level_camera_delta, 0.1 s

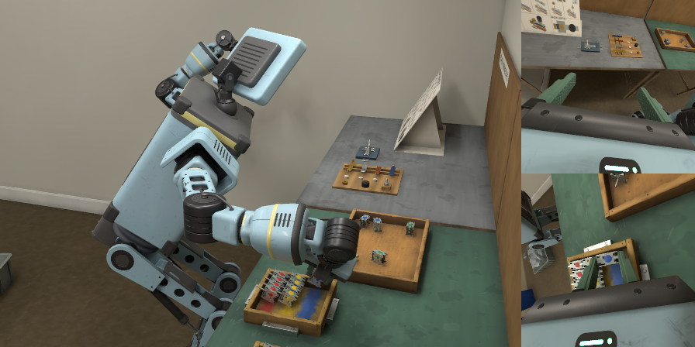R 130 729 1131, -14 79 60, 88 37 -29, 35. L 3 489 2208, 71 56 -43, -53 1 -85, 110. Base. Camera 791, 0 38 92, 100 1 0

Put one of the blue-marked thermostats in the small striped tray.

R495515504500500500490 L500500500 B500500500
